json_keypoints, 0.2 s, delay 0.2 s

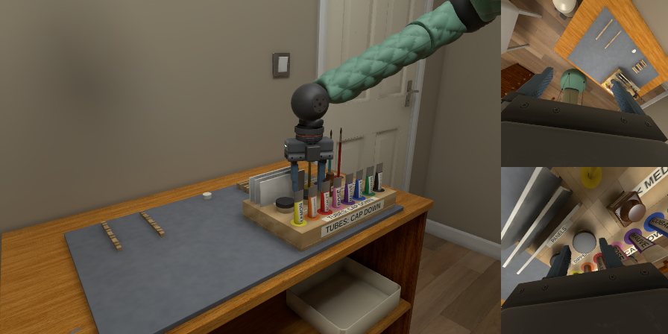R 550 -436 103, 0 1 -100, -84 -54 -1, 53. L 841 -36 624, 0 0 -100, 0 -100 0, 110. Camera 327 302 403, 44 -84 -31, -89 -45 -3
{"right": {"points": [549.6, -436.9, 222.7, 580.9, -416.2, 102.9, 519.1, -456.0, 102.4]}, "left": {"points": [840.9, -36.5, 744.3, 840.6, -101.3, 624.2, 840.6, 28.7, 624.5]}}

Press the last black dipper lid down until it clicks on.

{"right": {"points": [549.6, -437.2, 222.6, 565.0, -426.8, 102.7, 535.0, -446.1, 102.5]}, "left": {"points": [840.6, -36.3, 744.6, 840.3, -101.1, 624.5, 840.3, 28.9, 624.7]}}
